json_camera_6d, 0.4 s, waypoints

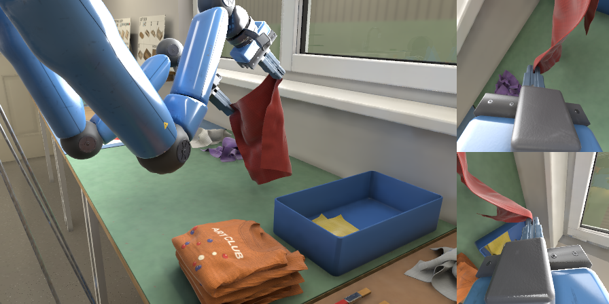R 116 -191 869, 63 50 59, 56 -82 9, 2. L 3 -121 1033, 71 64 30, -40 71 -58, 2. Base. Camera 1209, 0 -95 -32
{"right": {"position": [0.116, -0.191, 0.869], "rotation": [-0.535, -0.274, 0.799, 0.560, -0.823, 0.093], "gripper": 0.002}, "left": {"position": [0.003, -0.121, 1.033], "rotation": [0.588, -0.293, -0.754, -0.395, 0.709, -0.584], "gripper": 0.002}, "base": [0.000, 0.000, 0.000]}

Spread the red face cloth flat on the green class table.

{"right": {"position": [0.119, -0.177, 0.868], "rotation": [-0.536, -0.264, 0.802, 0.570, -0.814, 0.113], "gripper": 0.003}, "left": {"position": [0.001, -0.151, 1.042], "rotation": [0.587, -0.101, -0.803, -0.464, 0.771, -0.436], "gripper": 0.000}, "base": [0.000, 0.000, 0.000]}
